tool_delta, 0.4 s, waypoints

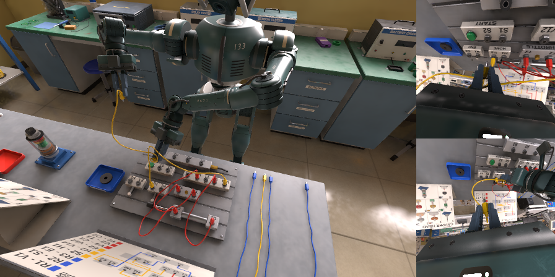R -294 393 562, 7 76 -64, 99 0 11, 13. L -181 584 434, -39 74 -55, 82 2 -57, 12. Base. Camera 710, 1 74 67, 100 -1 0

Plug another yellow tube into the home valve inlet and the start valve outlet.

R524491539499500499487 L493517504493502493489 B500500500
